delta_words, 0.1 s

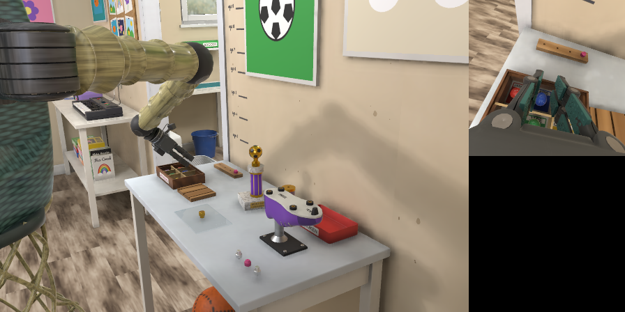R -215 505 1629, 62 71 34, 48 1 -88, 25. Base. Camera 1344, -1 29 96, 100 3 0

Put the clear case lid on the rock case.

R up 4 tipaway 0 B500500500
